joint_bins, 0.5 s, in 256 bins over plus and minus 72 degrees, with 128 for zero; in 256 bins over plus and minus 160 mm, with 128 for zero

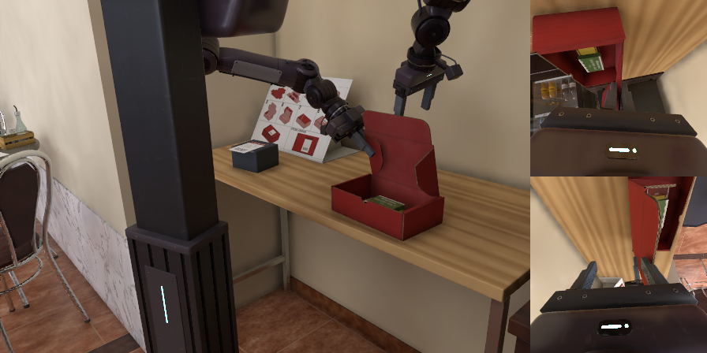R joints 32 88 -58 125 -45 -15 53, 401 -295 255, 34 21 -92, -86 47 -21, 80. L joints 39 2 -65 57 -53 -3 -8, 414 -197 144, -15 -75 -64, 88 -40 26, 6. Torso joints 932. Base. Camera -666 -568 481, 79 52 -33, 53 -85 -6

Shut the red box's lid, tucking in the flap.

123 127 125 128 131 129 126 186 128 127 128 127 128 128 128 0 128 128 128 128
